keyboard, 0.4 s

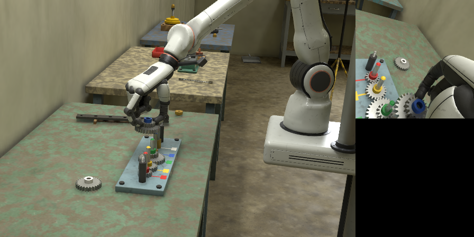R -66 518 1444, -1 99 -11, -81 -7 -58, 20, tips 23 38 154, 24 96 156, 9 64 89, -14 60 80, -31 60 72. Base. Camera 628, 2 32 95, 100 -5 0

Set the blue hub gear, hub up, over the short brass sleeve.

> d22 f5 w13 q1 x15
